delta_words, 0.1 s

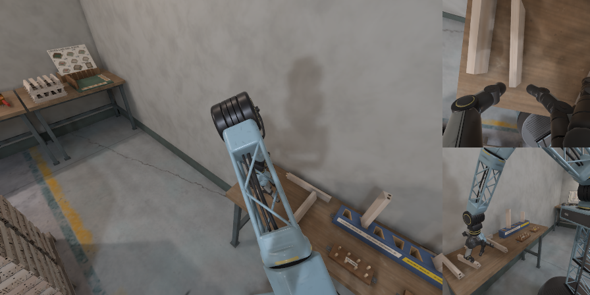R 218 933 755, 12 99 11, 85 -4 -53, 41, tips 0 -33 176, 30 124 157, 0 31 178, -30 124 157. Base. Camera 1020, 0 64 77, 100 0 0

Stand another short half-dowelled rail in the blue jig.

R left 1 down 7 near 2 tipaway 0 open 1t500500500i500500500m500500500r500501500 B500500500
